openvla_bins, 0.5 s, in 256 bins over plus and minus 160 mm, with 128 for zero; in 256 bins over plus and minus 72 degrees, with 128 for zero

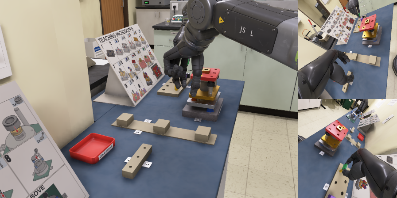R 161 -165 1109, 2 92 40, -39 38 -84, 6, tips 15 32 124, 15 62 125, 7 44 66, -10 41 59, -21 40 53. L 96 -31 662, 2 92 40, 38 36 -85, 45, tips 15 -17 124, 24 -77 126, 6 -77 125, -10 -40 66, -21 -39 60. Base. Camera 439, -2 -92 -40

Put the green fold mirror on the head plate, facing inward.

157 132 41 128 127 127 0 128 128 128 128 128 128 128 129 128 127 129 128 128 128 128 128 128 128 128 128 128 120 128 128 128 128 128 128 128 128 128 128 128 128 128 128 128 128 128 128
